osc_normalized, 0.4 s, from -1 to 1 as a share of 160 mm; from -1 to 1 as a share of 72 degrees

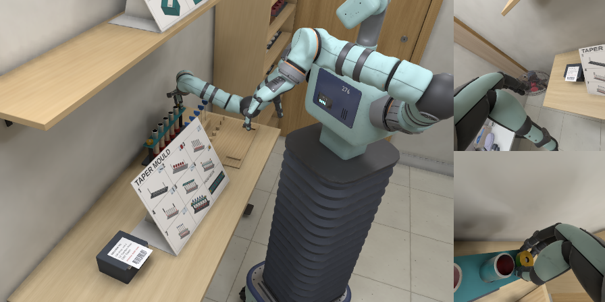R 310 -672 130, -6 -1 -100, -17 -99 2, 21, tips 11 22 104, 22 55 105, 4 57 105. L 441 113 551, 0 0 -100, -100 0 0, 81, tips 13 10 103, 18 -89 104, 3 -90 105. Base. Camera 948 743 1067, -43 -67 -61, -86 51 5

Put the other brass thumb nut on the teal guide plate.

[-0.006, 0.002, -0.003, 0.018, -0.040, 0.320, 0.24, -0.002, -0.042, 0.002, 0.001, 0.043, 0.001, 0.000, 0.038, 0.002, -0.001, 0.001, 0.000, 0.000, 0.000, 0.000, -1.00, 0.000, 0.000, 0.000, 0.000, 0.000, 0.000, 0.000, 0.000, 0.000, 0.000, 0.000, 0.000]
